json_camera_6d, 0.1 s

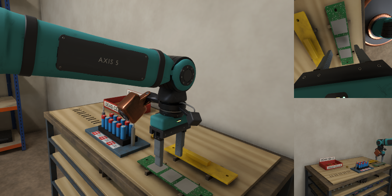R 60 156 570, -3 97 24, -74 14 -66, 69. Base. Camera 377, 5 -96 -26
{"arm": {"position": [0.060, 0.156, 0.570], "rotation": [0.673, 0.193, -0.714, -0.739, 0.140, -0.659], "gripper": 0.069}, "base": [0.000, 0.000, 0.000]}

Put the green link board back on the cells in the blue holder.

{"arm": {"position": [0.067, 0.174, 0.563], "rotation": [0.664, 0.225, -0.713, -0.746, 0.140, -0.651], "gripper": 0.069}, "base": [0.000, 0.000, 0.000]}
